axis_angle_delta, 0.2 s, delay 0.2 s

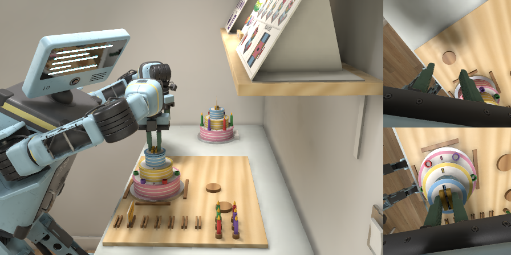R 424 23 184, 0 0 -100, 100 0 0, 20. L 421 278 197, 1 0 -100, 71 -71 0, 50. Base. Camera 628 -1207 676, -5 95 -32, 100 5 -2

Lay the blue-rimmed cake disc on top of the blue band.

right position: 0.0 0.0 -0.4; rotation: 0.30 0.95 0.05 0.3; gripper: 1.7
left rotation: 0.91 -0.42 -0.03 0.2
base: 0.0 0.0 0.0
